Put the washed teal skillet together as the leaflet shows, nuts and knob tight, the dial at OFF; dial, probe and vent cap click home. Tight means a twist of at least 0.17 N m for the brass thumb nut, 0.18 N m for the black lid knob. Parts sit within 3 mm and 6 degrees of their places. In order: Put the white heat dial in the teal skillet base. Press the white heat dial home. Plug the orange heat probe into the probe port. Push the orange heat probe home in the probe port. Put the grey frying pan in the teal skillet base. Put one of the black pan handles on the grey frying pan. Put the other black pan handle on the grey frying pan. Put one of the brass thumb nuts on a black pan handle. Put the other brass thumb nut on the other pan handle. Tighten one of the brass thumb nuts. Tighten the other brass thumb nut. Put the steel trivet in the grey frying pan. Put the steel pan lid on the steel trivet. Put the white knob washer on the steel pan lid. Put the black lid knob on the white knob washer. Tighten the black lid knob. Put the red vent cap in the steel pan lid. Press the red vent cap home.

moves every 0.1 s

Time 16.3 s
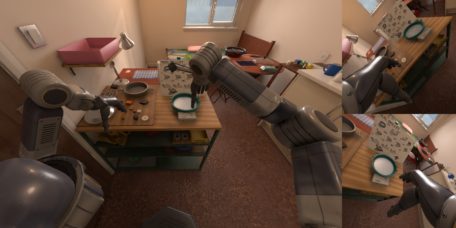C544 R527581359500600500531500595096t515488623i521606624m504606625r487607622l472604602e580558293 L441588332500600500469500405096t515512623i521394624m504394625r487393622l472396602e390596284

R501499498 L501499499
B502500501
B509501505
B517502510
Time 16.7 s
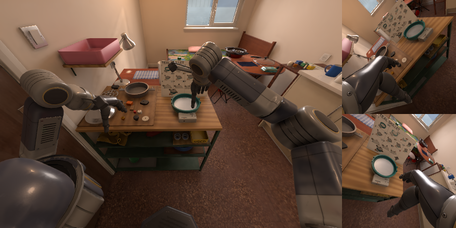C544 R527581360500600500531500595096t515488623i521606624m504606625r487607622l472604602e581558294 L441587333500600500469500405096t515512623i521394624m504394625r487393622l472396602e390596285

B526502515
B534503520
R501501501 L501500500 B541504524
B546505527
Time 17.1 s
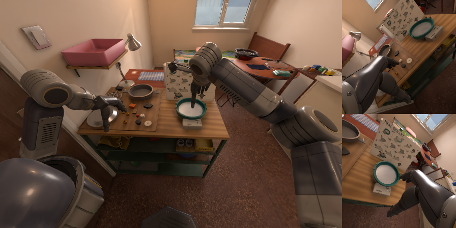C544 R527581360500600500531500595096t515488623i521606624m504606625r487607622l472604602e580558290 L441587333500600500469500405096t515512623i521394624m504394625r487393622l472396602e390596283

B550506530
B554507532
B556507533
B557506533
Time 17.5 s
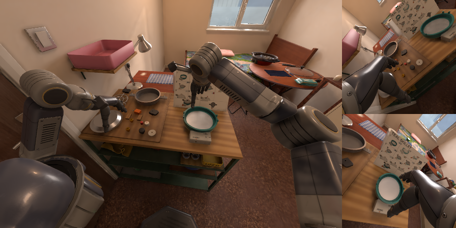C544 R527581360500600500531500595096t515488623i521606624m504606625r487607622l472604602e580558289 L441588332500600500469500405096t515512623i521394624m504394625r487393622l472396602e390596282

B556506533
B554506532
B550506530
B546505527
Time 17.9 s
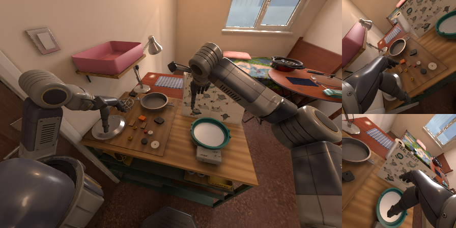C544 R527581359500600500531500595096t515488623i521606624m504606625r487607622l472604602e580558289 L441588332500600500469500405096t515512623i521394624m504394625r487393622l472396602e390596282

B540504523
B534503520
B526503516
B518502511
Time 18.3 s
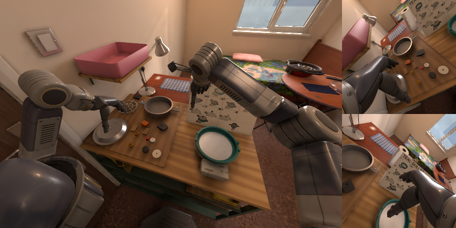C544 R527581359500600500531500595096t515488623i521606624m504606625r487607622l472604602e580558292 L441588332500600499469500405096t515512623i521394624m504394625r487393622l472396602e390596283

B510501505
hold
hold
hold
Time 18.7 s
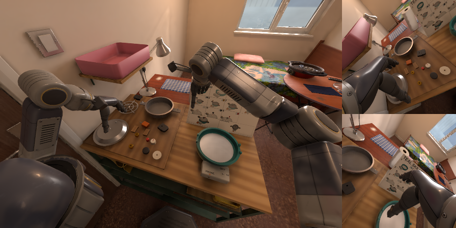C544 R527581359500600500531500595096t515488623i521606624m504606625r487607622l472604602e581558293 L441587332500600500469500405096t515512623i521394624m504394625r487393622l472396602e390596284

hold
hold
hold
hold
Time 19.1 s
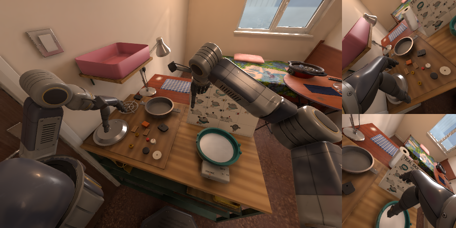C544 R527581359500600500531500595096t515488623i521606624m504606625r487607622l472604602e580558293 L441588332500600500469500405096t515512623i521394624m504394625r487393622l472396602e390596284

hold
hold
R501494499e499495500 L501494499e500495501
R501486499e499487500 L501486499e500487501
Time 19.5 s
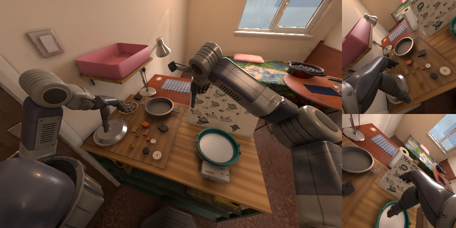C544 R527581359500600500531500595096t515488623i521606624m504606625r487607622l472604602e580558293 L441587332500600500469500405096t515512623i521394624m504394625r487393622l472396602e390596284

R500479499e499481500 L501479499e500479501
R500474498e499477501 L501474498e500475502
R501474498e499476500 L500473498e501476504
R501476498e499478500 L500476498e501479503
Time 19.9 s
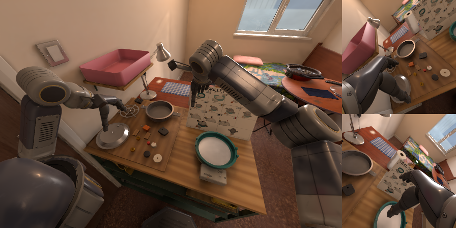C544 R527580359500600500531500595096t515488623i521606624m504606625r487607622l472604602e580558293 L441586332500600500469500405096t515512623i521394624m504394625r487393622l472396602e390596285

R501480499e500481500 L501481499e500480499
R501486499e501484500 L501487499e501485496
L501494498
hold
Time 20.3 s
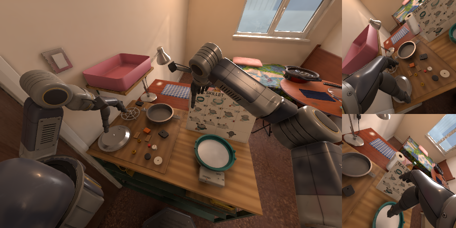C544 R527581359500600500531500595096t515488623i521606624m504606625r487607622l472604602e580558293 L441588332500600500469500405096t515512623i521394624m504394625r487393622l472396602e390596284

hold
hold
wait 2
Lr500504501
Li501500500m501500500r500524499l501512505
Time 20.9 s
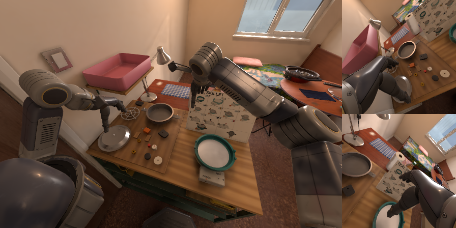C544 R527581359500600500531500595096t515488623i521606624m504606625r487607622l472604602e580558293 L441587332500600500469500405096t515512623i521394624m504394625r487393622l472396602e390596284

Li502500500m502500500r501558481l505543504
Li502500500r502560455l507563481
Lr502538451l505550456
Ll503523458
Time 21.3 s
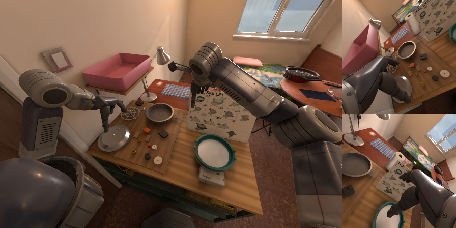C544 R527581359500600500531500595096t515488623i521606624m504606625r487607622l472604602e580558293 L441587332500600500469500405096t515512623i523395624m506394625r489457591l477452597e390596284

Lr501501488
Lr501500497l500499491
Lr501500498l500499496
Rr500497501 Lr500500498l500499497
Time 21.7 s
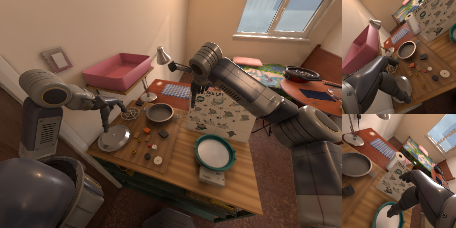C544 R527581359500600500531500595096t515488623i521606624m504606625r487607622l472604602e580558293 L441587332500600500469500405096t515512623i523394624m506394625r490460570l478462561e390596284

Ri501500500m501500500r500476499l501488505 Lr500500496
Ri502500500m502500500r501442481l505457504
Rr502440455l507437481 Lr500500498
Ri502500500r502462451l505450456
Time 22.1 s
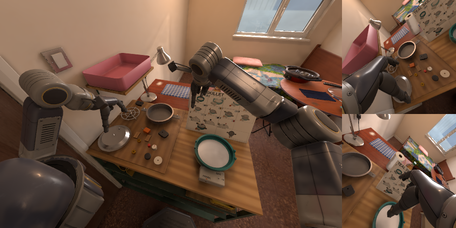C544 R527581359500600500531500595096t515488623i523605624m506606625r488551603l476561605e580558293 L441587332500600500469500405096t515512623i523394624m506394625r490460566l478461560e390596284

Rr501489467l503477458
Rr501499488
Rl500501491
Rr501500498l500501496
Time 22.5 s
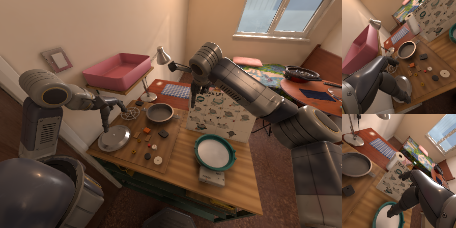C544 R527581359500600500531500595096t515488623i524605624m506606625r490540570l479538564e580558293 L441587332500600500469500405096t515512623i523394624m506394625r490460566l478461560e390596284

R504501498499500500500r500500498l500501497
R512504498498499499500r500500496
R522508498496497498500
R532512496493496498500r500500498 L501499499
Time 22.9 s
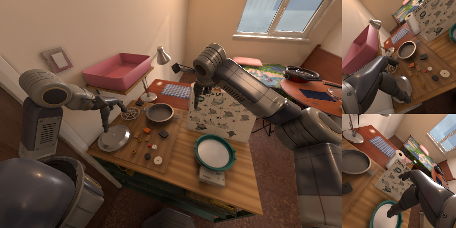C544 R530582359501600497530502595096t515488623i524605624m506606625r490540567l478539560e583559292 L441587332500600500469500405096t515512623i523394624m506394625r490460566l478461560e390596284

R542516494491495498500
R550520492490494498500
R557522488489492498500
R563523483488491499500
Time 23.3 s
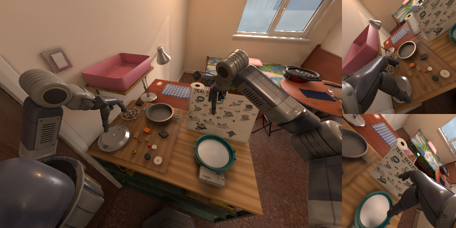C544 R553591355506598482520517596096t515488623i524605624m506606625r490540566l478539560e595565285 L441587332500600500469500405096t515512623i523394624m506394625r490460566l478461560e390596284

R567524478488490501500
R569524472489488503500
R570525467490487504500
R570524462492486506500
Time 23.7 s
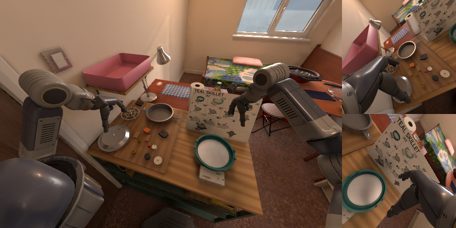C544 R582602343506594467503533594096t515488623i524605624m506606625r490540566l478539560e609574270 L441587332500600500469500405096t515512623i523394624m506394625r490460566l478461560e390596284

R567523458495485507500
R564522454498485508500
R559521451501485508500
R554519450504486508500
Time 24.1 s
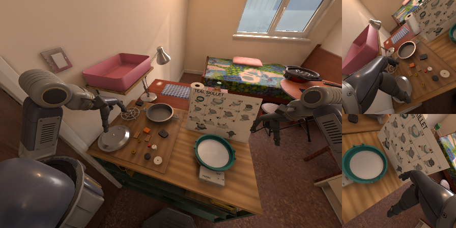C544 R609612323503593464478535591096t515488623i524605624m506606625r490540566l478539560e618585248 L441587332500600500469500405096t515512623i523394624m506394625r490460566l478461560e389596284

R548517450506487507500e506520450
R542515451509488506500e502517452
R536513454510489505500e497517456
R530511457511490503500e494517461
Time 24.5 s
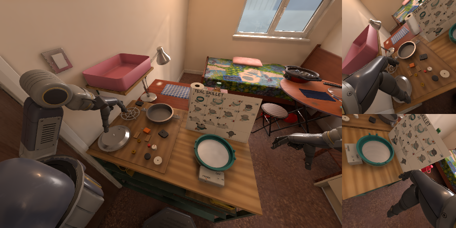C544 R628620303499597477459520589096t515488623i524605624m506606625r490540566l478539560e619594227 L441587333500600500469500405096t515512623i523394624m506394625r490460566l478461560e389596284

R525510461511492502500e492515465
R520508465511493501500
R516506471510495500500
R512504476508496499500
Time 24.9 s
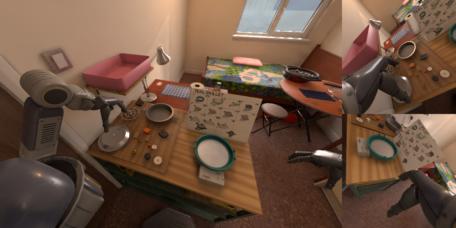C544 R637624289499600494450505586096t515488623i524605624m506606625r490540566l478539560e614601213 L441587333500600500469500405096t515512623i523394624m506394625r490460566l478461560e389596285

R508503482506497499500
R505502489504498499500
R503500495
hold
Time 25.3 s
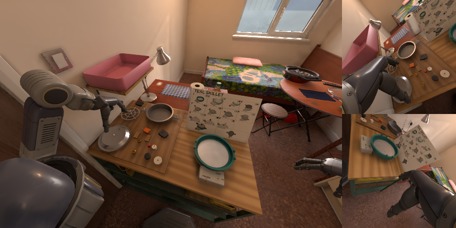C544 R640625284500600500447500585096t515488623i524605624m506606625r490540566l478539560e612603210 L441587333500600500469500405096t515512623i523394624m506394625r490460566l478461560e390596285

hold
R499500499
hold
Rt500508501i500489501m500492500 L501504499500502500500t500492501i501511501m500508500
R498499498t500512501i500485501m500488500 L505512501500505500500t500488501i501515501m500512500e499505491
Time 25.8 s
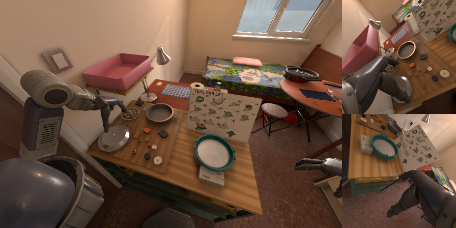C544 R640625284500600500447500585096t515489623i524603625m506605625r490540566l478539560e612603210 L441588333500600500468500405096t515511623i523397625m506395625r490460566l478461560e390597284

R498499498500501500500t500512501i500487500m500488500 L510523503500508500500t500488501i500513500m500512500e496506482
Rt500512500i500489500m500488500 L515534505500513500500t500488500i500511500m500512500e500514479
Rt500513500i500488500m500488500 L519542506500516500500t500488500i500505500m500512500
Rt500513500i500488500m500488500 L520545507501516499500t500494500i500506500m500505500
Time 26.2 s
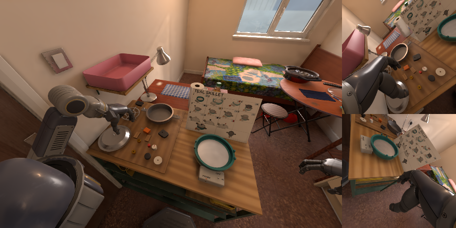C544 R640625283500600500448500585065t515506624i524585626m506588625r490540566l478539560e612603209 L448602335499600499452499412067t515494624i524414625m506412625r490460566l478461560e391603277

Rt500512500i500488500m500488500 L521545507501517499500t500495500m500505500
Rt500511500i500495500m501488500 L520544506501517500500t500488499i499507500m500506499r500499499l500500499
Rt500509500i500495500m501495500 L520544506500517500500t500498500i500501500m500503500r500499500l501500500
Rt500502500i500497500m500495500 L520545506500517500500t501488499i500506500m500506499r500500499l500500499e518521492
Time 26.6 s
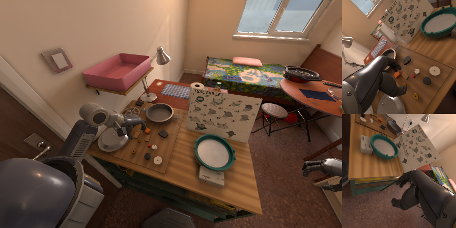C544 R640625283500600500448500585041t515518624i524575625m506575625r490540566l478539560e612603209 L456619338500600500434500425052t515486624i523419625m506418625r490460566l478461559e398614271

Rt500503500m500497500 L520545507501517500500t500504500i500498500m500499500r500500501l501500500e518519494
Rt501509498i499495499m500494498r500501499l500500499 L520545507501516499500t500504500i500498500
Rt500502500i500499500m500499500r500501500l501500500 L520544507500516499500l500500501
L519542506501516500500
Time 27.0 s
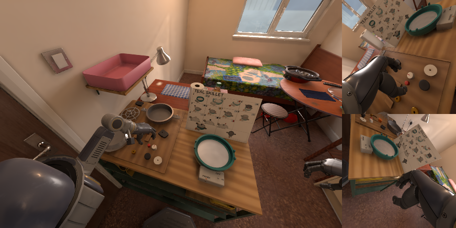C544 R640625283500600500448500585030t516525624i523570625m507570624r490540566l478539559e612603209 L465639341500600499417500444054t515487624i523418625m506418625r490460566l479461559e404620270

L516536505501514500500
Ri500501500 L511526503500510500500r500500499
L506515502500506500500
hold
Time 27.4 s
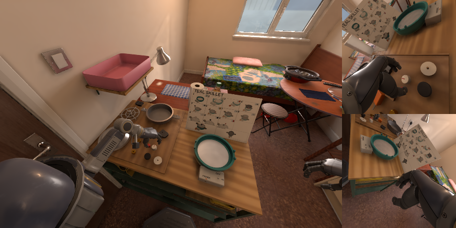C544 R640625283500600500448500585034t515523624i524571625m506572625r490541566l479539560e612603209 L471654343500600500408499461056t515489624i523417625m506418625r490460566l479461560e407621273

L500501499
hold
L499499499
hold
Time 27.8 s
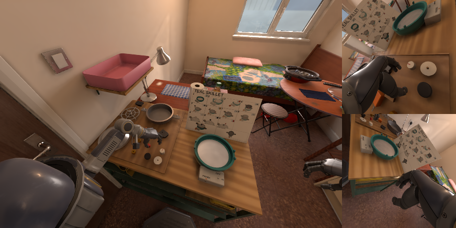C544 R640625283500600500448500585034t515523624i524571625m506572625r490541566l479539560e612603209 L472654343500600500408500461057t515489624i523417625m506418625r490460566l479461560e407621273

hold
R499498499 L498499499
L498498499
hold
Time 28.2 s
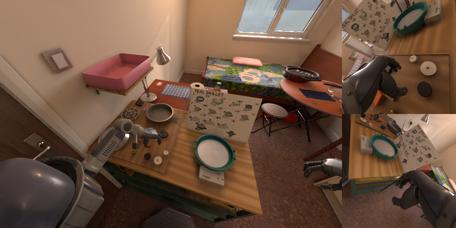C544 R640624283500600500448500585034t515523624i524571625m506572625r490541566l479539560e612603209 L471654343500600500408500461057t515489624i523417625m506418625r490460566l479461560e407621273

hold
hold
L505500496501504499500
L512500493501509498500
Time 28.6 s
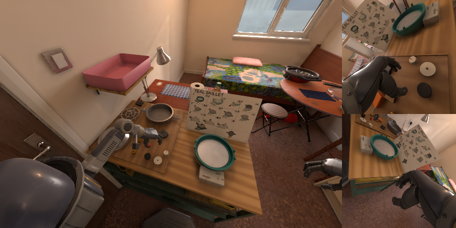C544 R640624283500600500448500585034t515523624i524571625m506572625r490541566l479539560e612603209 L473654342501600501406501465057t515489624i523417625m506418625r490460566l479461560e407621273

L521500489501514496500
L527501486501517495500e507503509
L529501485501519495500
L527500486501518495500e493487521
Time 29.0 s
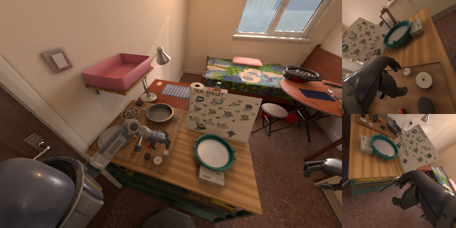C544 R639624283500600500448500585034t515523624i524571625m506572625r490541566l479539560e612603209 L485654337508600501401508490057t515489624i523417625m506418625r490460566l479461560e409622277

L516500491501511497500e487482518
R498499499 L504500496e493491508
Le498499501
Re501498498
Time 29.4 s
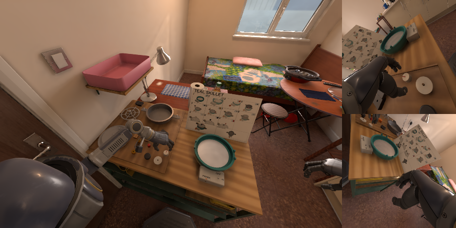C544 R639624283500600500448500585034t515523624i524571625m506572625r490541566l479539560e612603209 L488654335509600501400509497057t515489624i523417625m506418625r490460566l479461560e405617281

hold
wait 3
L499500499
hold
L500500499
